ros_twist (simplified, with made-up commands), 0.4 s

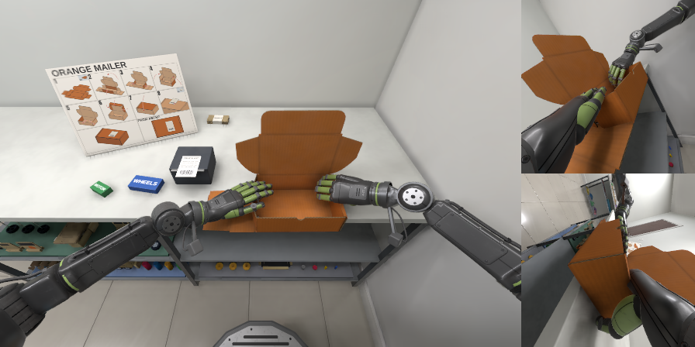R 490 -209 820, 62 18 -76, 0 97 22, 42, tips 15 18 124, 21 75 125, 4 75 125, -13 75 121, -27 77 109. L 425 32 803, 15 -52 -84, -50 69 -52, 28, tips 50 -105 75, 27 -143 97, 5 -153 102, -18 -145 97, -40 -123 85. Base. Head 0 47. Camera 99 0 1337, 68 0 -73, 0 -100 0

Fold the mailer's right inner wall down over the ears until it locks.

right_twist: {linear: {x: 0.001, y: 0.017, z: 0.002}, angular: {x: 0.27, y: -0.01, z: -0.01}}
right_gripper: {position: 0.042}
right_thumb: {thumb_x: 0.000, thumb_y: 0.001, thumb_z: 0.003}
right_index: {index_x: 0.000, index_y: 0.000, index_z: 0.000}
right_middle: {middle_x: 0.000, middle_y: 0.000, middle_z: 0.000}
right_ring: {ring_x: 0.000, ring_y: 0.000, ring_z: 0.000}
right_little: {little_x: 0.000, little_y: 0.000, little_z: 0.000}
left_twist: {linear: {x: 0.000, y: 0.000, z: 0.000}, angular: {x: 0.00, y: 0.00, z: 0.00}}
left_gripper: {position: 0.031}
left_thumb: {thumb_x: 0.003, thumb_y: 0.002, thumb_z: 0.000}
left_index: {index_x: 0.000, index_y: 0.000, index_z: 0.000}
left_middle: {middle_x: 0.000, middle_y: 0.000, middle_z: 0.000}
left_ring: {ring_x: 0.000, ring_y: -0.002, ring_z: -0.002}
left_little: {little_x: 0.002, little_y: -0.003, little_z: -0.003}
cmd_vel: {linear: {x: 0.000, y: 0.000}, angular: {z: 0.000}}
head: {pan: 0.00, tilt: 0.00}
